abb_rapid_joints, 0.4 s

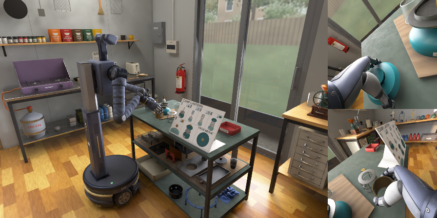R joints -17 17 -21 133 -41 -88 122, 410 -273 868, 69 4 -72, 6 -100 0, 64, tips 15 7 124, 21 85 126, 4 88 125, -12 86 122, -27 83 109. L joints 49 25 -81 91 16 -70 76, 545 61 765, 0 0 -100, -100 -1 0, 96, tips 15 21 118, 21 -109 123, 4 -110 124, -12 -106 121, -28 -103 103. Torso joints 719. Base. Camera -606 -1650 1503, 57 74 -35, 79 -61 -1
T_ROB_R: MoveAbsJ [-17.2,17.5,-20.7,132.6,-41.4,-87.8,121.7], vmax, fine, tool0;
T_ROB_R: g_MoveTo 63.8;
T_ROB_R: Set_thumb [14.9,7.3,124.2];
T_ROB_R: Set_index [21.0,84.6,125.5];
T_ROB_R: Set_middle [4.0,87.6,125.2];
T_ROB_R: Set_ring [-12.4,85.9,121.7];
T_ROB_R: Set_little [-27.3,82.9,109.4];
T_ROB_L: MoveAbsJ [48.8,25.0,-81.4,91.3,16.4,-69.6,76.5], vmax, fine, tool0;
T_ROB_L: g_MoveTo 96.0;
T_ROB_L: Set_thumb [14.7,21.3,118.1];
T_ROB_L: Set_index [21.0,-108.6,123.0];
T_ROB_L: Set_middle [3.7,-109.8,123.6];
T_ROB_L: Set_ring [-12.5,-106.5,121.5];
T_ROB_L: Set_little [-28.4,-102.7,102.6];
Set_torso [719.1];
Set_base [0.0,0.0,0.0];

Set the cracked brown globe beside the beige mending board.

T_ROB_R: MoveAbsJ [-19.1,17.9,-21.5,126.2,-43.0,-82.3,128.0], vmax, fine, tool0;
T_ROB_R: g_MoveTo 49.3;
T_ROB_R: Set_thumb [15.2,19.5,124.2];
T_ROB_R: Set_index [21.1,78.8,125.4];
T_ROB_R: Set_middle [3.7,83.5,125.5];
T_ROB_R: Set_ring [-12.6,83.4,121.7];
T_ROB_L: MoveAbsJ [48.7,25.0,-81.4,91.3,16.4,-69.6,76.5], vmax, fine, tool0;
T_ROB_L: Set_thumb [12.7,14.9,120.0];
T_ROB_L: Set_index [19.8,-106.9,122.9];
T_ROB_L: Set_middle [4.3,-104.8,124.3];
T_ROB_L: Set_ring [-12.2,-102.7,122.5];
